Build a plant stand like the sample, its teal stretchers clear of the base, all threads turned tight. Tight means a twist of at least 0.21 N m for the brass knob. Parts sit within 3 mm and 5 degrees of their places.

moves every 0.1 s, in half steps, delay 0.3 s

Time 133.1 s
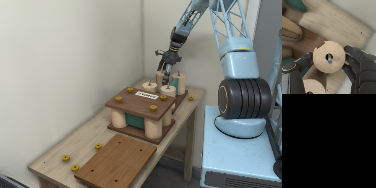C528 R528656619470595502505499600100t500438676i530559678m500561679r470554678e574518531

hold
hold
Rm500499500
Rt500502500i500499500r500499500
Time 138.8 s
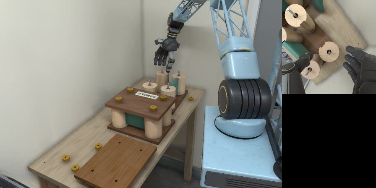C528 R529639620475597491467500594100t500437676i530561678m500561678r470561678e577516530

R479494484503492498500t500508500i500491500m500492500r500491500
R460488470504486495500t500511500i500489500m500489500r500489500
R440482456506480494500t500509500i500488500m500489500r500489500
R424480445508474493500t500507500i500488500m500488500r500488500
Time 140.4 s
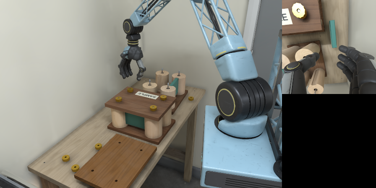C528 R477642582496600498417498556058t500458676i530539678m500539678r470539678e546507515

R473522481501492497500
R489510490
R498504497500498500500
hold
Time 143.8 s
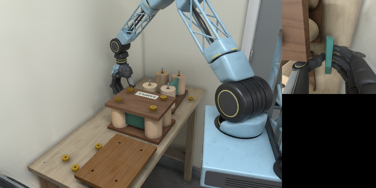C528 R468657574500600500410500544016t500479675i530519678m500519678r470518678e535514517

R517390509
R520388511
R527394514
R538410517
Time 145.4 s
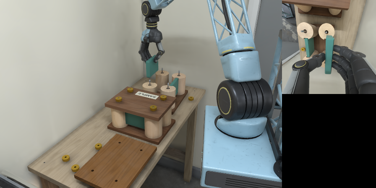C528 R512620596500600500410500543016t500479675i530519678m500519678r470518678e566498509

hold
hold
hold
R501502502501500502500
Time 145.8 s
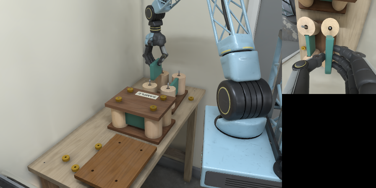C528 R515625597501600500409501542016t500479675i530519678m500519678r470518678e566499510

R502506503502500503500
R505510504503500505500
R506512506503500505500
R503518505
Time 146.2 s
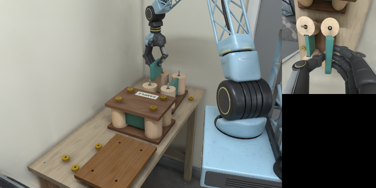C528 R515625597500600500409499542016t500479675i530519678m500519678r470518678e566499511

R501522502t500524489i500484494m500484494
R500522500
R501514497
R500508500
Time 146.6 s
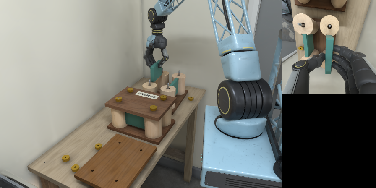C528 R516630598497600502410497542016t500479675i530519678m500518678r470518678e567500512

hold
hold
hold
R502506499
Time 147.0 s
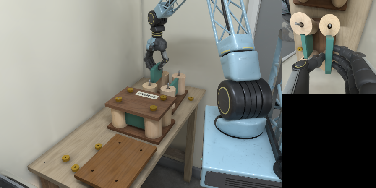C528 R516631598497600501410497542016t500479675i530519678m500518678r470518678e567501513

R502516499
R500532500
R498544501
R500554500
R502558499
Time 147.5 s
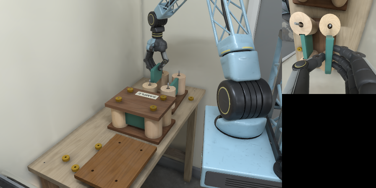C528 R516634598497600501410497542016t500479675i530519678m500518678r470518678e566502514

R502554499
R502548499
R500538500
R500526500
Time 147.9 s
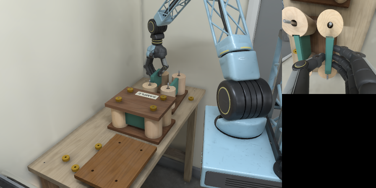C528 R516645598497600501410497542016t500479675i530519678m500518678r470518678e564506519

R500516500
R500508500
hold
hold
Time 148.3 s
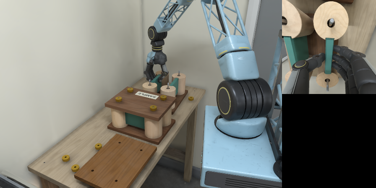C528 R516653598497600501410497543016t500479675i530519678m500518678r470518678e563509522

Rt500512496i500492497m500492497r500492497
Rt500499500i500499500m500499500r500499500
Ri500501500m500501500r500501500
hold
R499500498t500500499i500501500m500501500r500501500
R499498498i500501500m500501500r500501500
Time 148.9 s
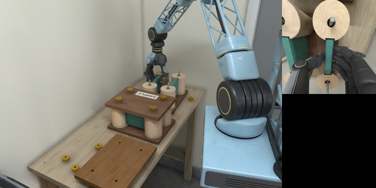C528 R516653598497600502410497543018t500477675i530519678m500519678r470519678e563509522

R500494500t500496500i500505500m500505500r500505500
R500486500t500490501i500510500m500510500r500510500
R500470500t500486501i500512500m500512500r500512500
R500456500i500511500m500511500r500512500
R500448500t500493500
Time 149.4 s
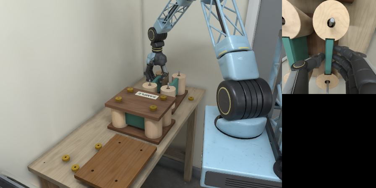C528 R516651598497600502410497542027t500474675i530524678m500524678r470524678e563509521

R500446500r500504500e517480481
R500458500e515486486
R503472501e508492490
R500486500e501496495
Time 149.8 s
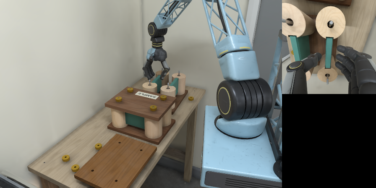C528 R515642598497600502409497542048t500463676i530535678m500535678r470535678e565504517

Re499498498
hold
hold
hold
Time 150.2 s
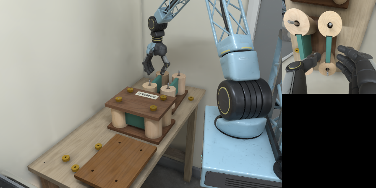C528 R516638598497600502410497542049t500463676i530535678m500535678r470535678e566503516

R499500498
hold
hold
R499500498
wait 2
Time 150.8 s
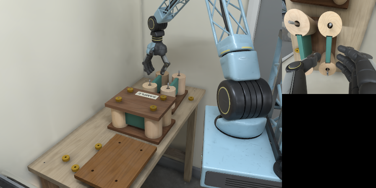C528 R516638598497600502410497542049t500463676i530535678m500535678r470535678e566503516

R500500500
B498500500
B492500500
B483500500
B473500500
B465500500
B457500500
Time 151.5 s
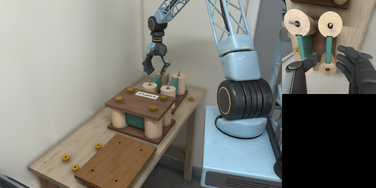C528 R517638598498600502409497542049t500463676i530535678m500535678r470535678e569503515

B449500500
B442500500
B436500500
B432500501
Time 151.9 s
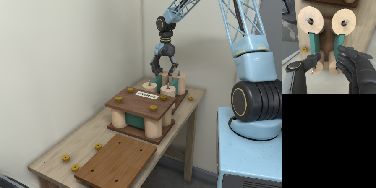C528 R535638593498600502410497542049t500463676i530535678m500535678r470535678e585503511

B428500501
B426500500
B425500500
B426500500
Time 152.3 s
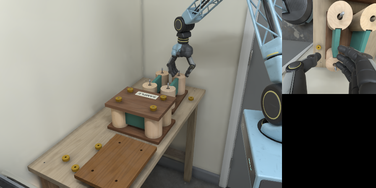C528 R561638587497600502409497542049t500463676i530535678m500535678r470535678e612503504

B427500500
B430500500
B434500501
B439500501
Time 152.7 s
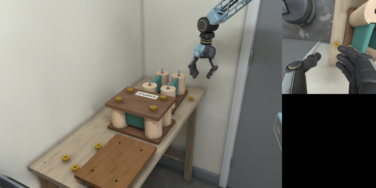C528 R591638580497600502409497542049t500463676i530535678m500535678r470535678e641503497

B445500500
B452500500
B460500500
B468500500
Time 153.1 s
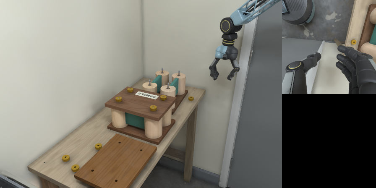C528 R613638574497600502409497542049t500463676i530535678m500535678r470535678e666503491

B477500500
B487500500
hold
hold
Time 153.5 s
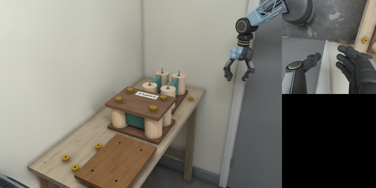C528 R629638570497600502409497542049t500463676i530535678m500535678r470535678e680503488

hold
hold
hold
hold
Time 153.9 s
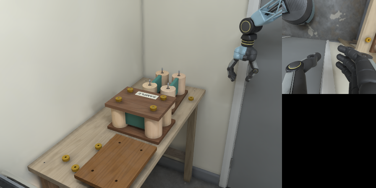C528 R630638570497600502409497542049t500463676i530535678m500535678r470535678e681503488

R492502491501500502500t500502500i500496500m500497500r500497500
R482504481502500503500t500505500i500494500m500494500r500495500
R465508460504500507500r500495500
R449512444506500510500t500505500i500495500m500495500r500495500
R435516429508502514500t500505500r500496500
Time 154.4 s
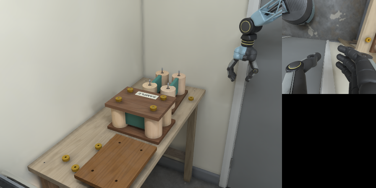C528 R628639568496600502409496542045t500464676i530532678m500533678r470533678e680502487

R426518421509502516500t500505499i500496499m500496499r500497499
R423522415507502517500t500501500i500499500m500499500r500499500
R422522414507500517500t500501500r500499500
R423520415510500517500i500501500
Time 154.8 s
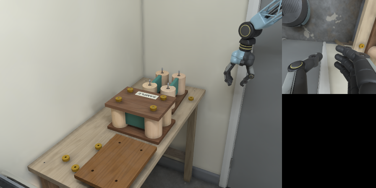C528 R616642555488599507411486543035t500469676i530528678m500528678r470528678e678498481

R421520416510500517500
R423520415507502517500
R423522415507502517500
R423520415507500517500
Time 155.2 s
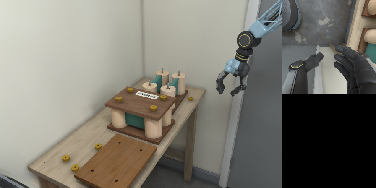C528 R599646538476596514413473541034t500470675i530527678m500527678r470528678e672495474

R423520415509500516500
R428520424509500516500
R433520428506500515500
R436518431506500515500
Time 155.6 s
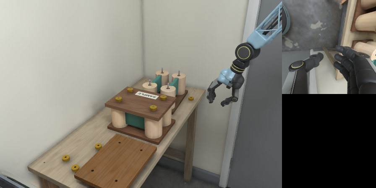C528 R583650520466592519417461540034t500470675i530528678m500527678r470527678e663494468

R433518428506500515500
R429520421509502516500e433510465
R426522421509502516500e429516462
R426522421509502516500e426520460
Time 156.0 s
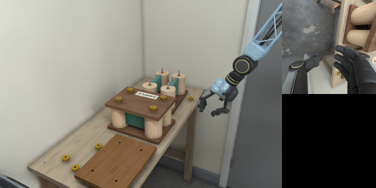C528 R571654508458588523421452539034t500470675i530528678m500527678r470527678e650494461

R421522416509500516500
R422522414510500517500
R422522414508500518500
R421522416508500518500
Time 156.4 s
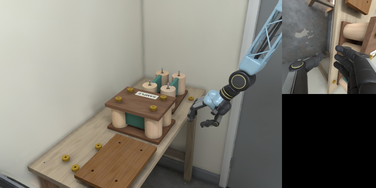C528 R556658491449581528428441537034t500470675i530528678m500527678r470527678e635498453

R422522418510500517500
R421524416509500516500
R420524415507500517500
R421522416508500518500
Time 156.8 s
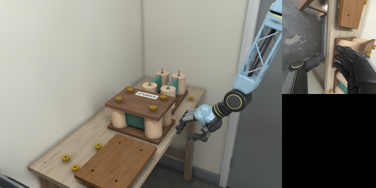C528 R539662474439572533436431533034t500470675i530528678m500527678r470527678e620505444

R423522415510500517500e431554453
R420522415510500517500
R421524416508500518500
R425524419507500517500
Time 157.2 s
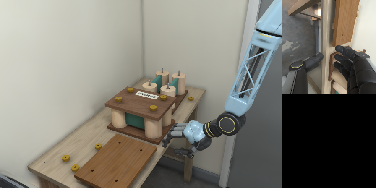C528 R523667457432563537444422529034t500470675i530528678m500527678r470527678e605515433

R432520426506500515500
R444516440507500512500
R462510459505500509500
R477506476503500505500
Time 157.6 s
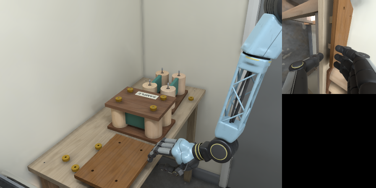C528 R507671440425553541454415525033t500470675i530528678m500527678r470527678e594527422

R489500490500500504500
hold
hold
hold
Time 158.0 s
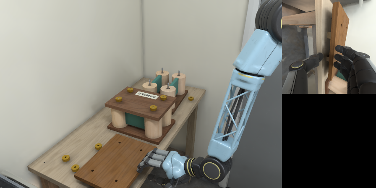C528 R500673432423547542458412523033t500470675i530528678m500527678r470527678e590532417

hold
R501500502
R502500503
hold
hold
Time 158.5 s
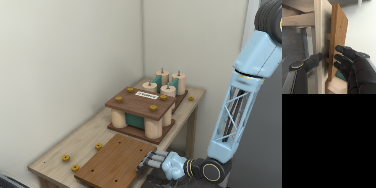C528 R500673432422547542459412523033t500470675i530528678m500527678r470527678e590532418

hold
R497500502
R489500504
R479500508
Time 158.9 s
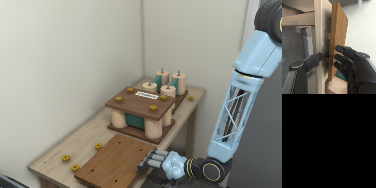C528 R500673432422547542459412523033t500470675i530528678m500527678r470527678e590532418

R471500510
R469500514500498500500
R470502515
R470500515
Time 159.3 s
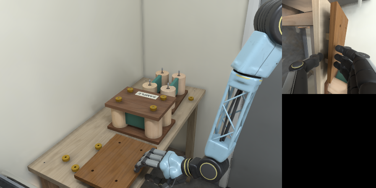C528 R496673433422547542459412523033t500470675i530528678m500527678r470527678e589533418

R471500514
R473498513
R476498514
R481500511
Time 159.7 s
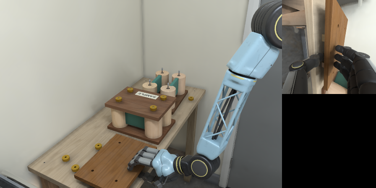C528 R490673436422547542459412522033t500471675i530528678m500527678r470527678e588535420

R488500507
R495500503
Rt500499501
hold
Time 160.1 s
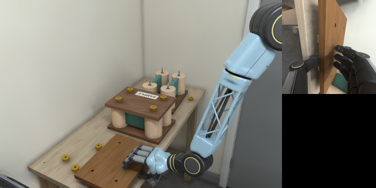C528 R486673438422547542459412522033t500471675i530528678m500527678r470527678e587536420

hold
R501498502503500505500i500497500m500496500r500496500
R503496501507500512500i500495500m500495500r500495500
R505492497512500521500m500495500r500495500e485526497
R507490496515500526500i500495500m500494500r500495500
R507490496516500528500i500495500m500495500r500495500
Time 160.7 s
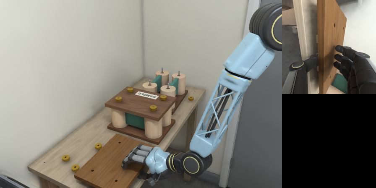C528 R486672439421543542462410521032t500470676i530526678m500525678r470525678e587537420

R509490495515500530500t500501499i500495500m500495500r500495500
R507490496515500530500i500495500m500494500r500495500
R507492496516500528500i500495500m500494500r500495500
R505492497514500524500i500495500m500494500r500495500
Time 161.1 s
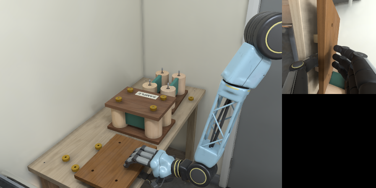C528 R488670438414524546479403512028t500468677i530520678m500519678r470519678e583544418

R503494498511500519500i500495500m500494500r500495500
R502496499507500512500t500502500i500495500m500494500r500495500
Ri500495500m500494500r500495500
R498494501502500503500i500495500r500495500
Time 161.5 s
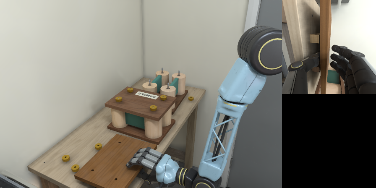C528 R489668437412507547494400503022t500467676i530514678m500513678r470514678e579552414

R498486501502500503500t500502499i500495500r500496500
R498474501504500507500t500509497i500498498m500497498r500498498
R498462501506500510500t500519494i500495497m500493496r500494497
R500456500506500515500t500528490i500491495m500489494r500490495
